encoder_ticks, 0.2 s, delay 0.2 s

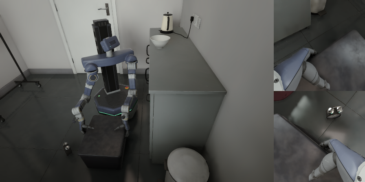R joints 98 27 -71 96 39 -88 97, 418 -386 242, 52 61 -59, -13 -63 -77, 96, tips 15 -12 123, 21 106 124, 4 106 126, -12 107 122, -28 104 102. L joints -26 38 -11 59 7 -67 96, 556 -137 234, 0 -74 -67, -64 -51 57, 96, tips 15 12 123, 21 -105 124, 4 -106 125, -12 -107 122, -28 -104 102. Torso joints 10. Camera 1431 -327 1353, -74 32 -59, 42 91 -4
3159,2351,1241,3144,2493,1045,3150,96,15,-12,123,21,106,124,4,106,126,-12,107,122,-28,104,102,1752,2475,1920,2719,2132,1283,3137,96,15,12,123,21,-105,124,4,-106,125,-12,-107,122,-28,-104,102,10

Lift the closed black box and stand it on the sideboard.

3150,2345,1239,3147,2486,1048,3160,96,15,-12,123,21,106,124,4,105,126,-12,107,122,-28,104,102,1743,2477,1919,2717,2128,1283,3148,96,15,13,123,21,-105,124,4,-106,126,-12,-107,122,-29,-104,102,10
